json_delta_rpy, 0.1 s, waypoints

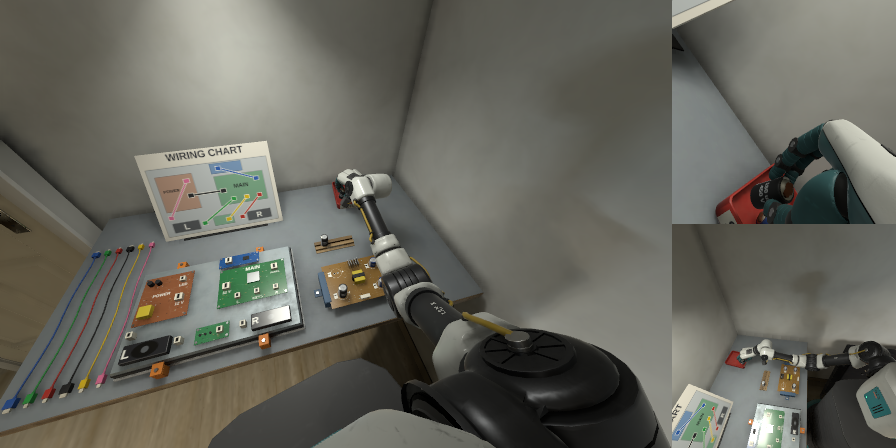R 690 -360 99, 44 -10 -90, 88 24 40, 17, tips 16 29 124, 24 60 125, 7 62 125, -10 43 56, -22 42 51. Base. Head -25 45. Camera 75 -39 636, 63 -30 -72, -42 -91 1

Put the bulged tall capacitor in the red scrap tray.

{"arm": {"position": {"x": 37.9, "y": -20.6, "z": -11.2}, "rotation": {"roll": 0.2, "pitch": -0.9, "yaw": -2.0}, "grip": 0.03, "thumb": {"thumb_x": 3.1, "thumb_y": 24.1, "thumb_z": -9.0}, "index": {"index_x": -2.0, "index_y": -10.7, "index_z": -3.8}, "middle": {"middle_x": -1.4, "middle_y": -11.5, "middle_z": -4.6}, "ring": {"ring_x": -0.5, "ring_y": -0.5, "ring_z": 0.0}, "little": {"little_x": 0.8, "little_y": -1.2, "little_z": 1.2}}, "base": {"forward": -0.1, "left": 0.4, "turn_left": 0.0}, "head": {"pan": -0.1, "tilt": 0.0}}
